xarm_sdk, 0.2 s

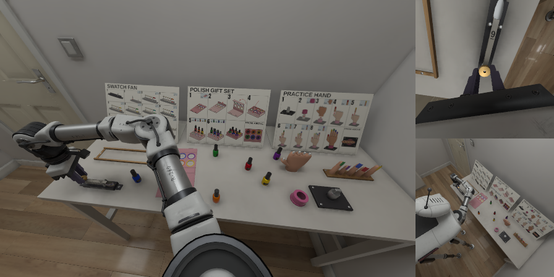R 482 564 54, 0 0 -100, -88 -47 0, 24. Base. Camera 252 13 545, 73 11 -67, 15 -99 0
arm.set_servo_cartesian([481.8, 564.3, 53.5, 179.9, 0.0, -61.8])
arm.set_gripper_position(185)
base.move(0.0, 0.0, 0.0)

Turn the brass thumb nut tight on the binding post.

arm.set_servo_cartesian([481.9, 564.3, 51.5, 179.9, 0.0, -61.7])
arm.set_gripper_position(301)
base.move(0.0, -0.1, 0.0)
